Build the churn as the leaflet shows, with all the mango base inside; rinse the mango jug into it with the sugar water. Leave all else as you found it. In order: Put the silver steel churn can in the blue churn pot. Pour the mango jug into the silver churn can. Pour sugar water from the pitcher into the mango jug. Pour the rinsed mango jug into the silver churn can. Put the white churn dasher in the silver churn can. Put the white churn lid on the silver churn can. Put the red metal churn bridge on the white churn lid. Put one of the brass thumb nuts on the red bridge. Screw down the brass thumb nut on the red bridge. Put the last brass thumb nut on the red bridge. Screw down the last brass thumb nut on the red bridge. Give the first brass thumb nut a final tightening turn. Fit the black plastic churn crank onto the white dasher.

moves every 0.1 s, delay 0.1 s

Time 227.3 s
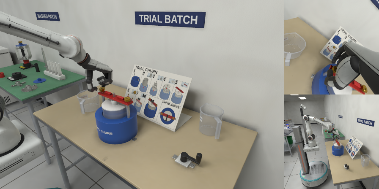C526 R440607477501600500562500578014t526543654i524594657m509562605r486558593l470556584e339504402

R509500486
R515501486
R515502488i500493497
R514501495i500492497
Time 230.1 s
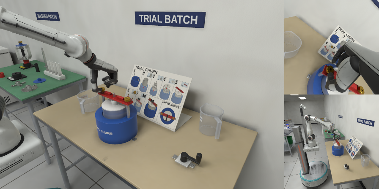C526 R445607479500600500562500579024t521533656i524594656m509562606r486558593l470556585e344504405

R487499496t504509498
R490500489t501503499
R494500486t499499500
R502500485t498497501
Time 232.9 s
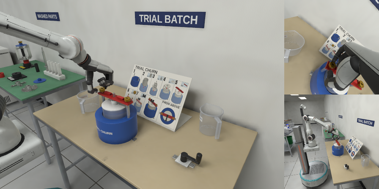C526 R443607474500600500562500579020t524539654i523600658m509562606r486558593l470556585e340504403

R512501491i502486496
R512501497i502487496
R510500505i501490496
R508499511i500495498
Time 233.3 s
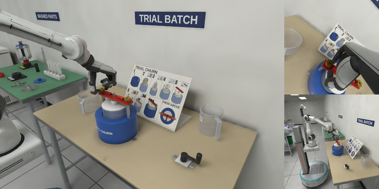C526 R448607472500600500562500579014t524539654i525587655m509562605r486558593l470556585e345504405

R504500513i499504501
R496500514i498508502
R489500513i499508502
R485500513t504504500i499505502
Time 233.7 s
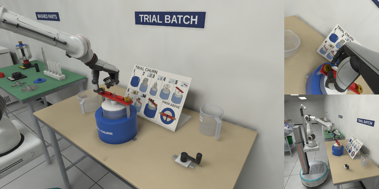C526 R448607477500600500561500579020t520535655i525591655m509562606r486558593l470556585e346504405

R484501511t506506499
R486501504t506507498
R488500495t503506498
R491500488t500501500
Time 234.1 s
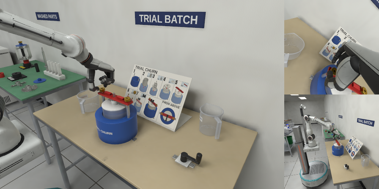C526 R442607480500600500562500579016t526540654i524594657m509562606r486558593l470556585e341504403

R496499485t498499500
R503500485
R510500486t499498500
R515501486i500495498
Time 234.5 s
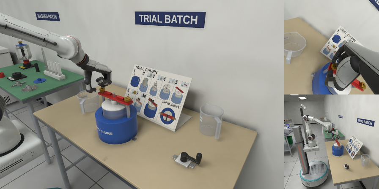C526 R441607475501600501562499579019t524540654i524600658m509562606r486558593l470556585e339504403

R516501490i501492497
R513500498i501491497
R511500505i501494498
R509500511i500498500
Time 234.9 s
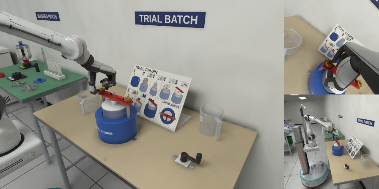C526 R448607472500600500562500579017t524539654i524592656m509562606r486558593l470556585e345504405

R504500514i500501501
R496499514i500502501
R489499513t501502500
R485500512t504505499
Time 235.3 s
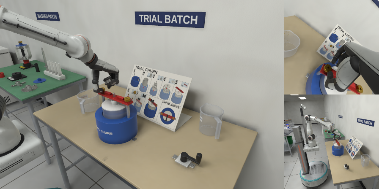C526 R448607477500600500561500579022t520534655i525593656m509562606r486558593l470556585e346504406

R483501510t506508498
R485501504t506510498
R488500495t503508498
R491499488t500501500
